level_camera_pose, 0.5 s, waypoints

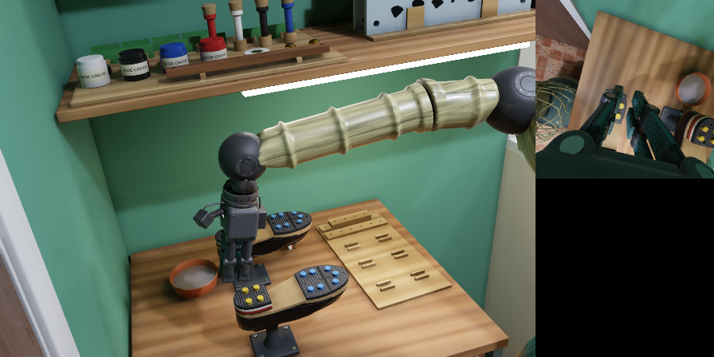R -121 583 755, -19 98 -5, -26 0 97, 18. Base. Camera 792, -5 46 88, 100 10 0
R470646439481598495474500597018 B500500500

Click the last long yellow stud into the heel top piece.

R474624440481598495474500597040
